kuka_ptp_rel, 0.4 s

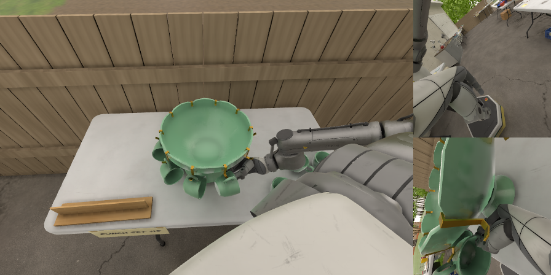R joints -25 77 -21 121 147 -23 17, 317 -299 120, 2 100 -7, 76 -6 -65, 0, tips 17 41 134, 25 54 135, 8 56 135, -12 47 60. L joints 96 68 -90 116 127 -105 -137, 484 298 353, 0 0 -100, 93 -37 0, 21, tips 14 -25 134, 16 -76 135, 7 -47 80, -11 -43 71. Torso joints 773. Base. Head -38 50. Camera 114 -48 727, 50 -39 -77, -61 -79 0

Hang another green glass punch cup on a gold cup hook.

R: PTP_REL {A1 2.17, A2 -2.67, A3 -0.24, A4 -2.33, A5 -5.02, A6 -1.41, A7 4.56}
R: SET_index({index_x 0.4, index_y 1.0, index_z 0.2})
L: PTP_REL {A1 0.00, A2 0.04, A3 0.00, A4 0.07, A5 -0.01, A6 0.03, A7 0.02}
L: GRIP(20.2)
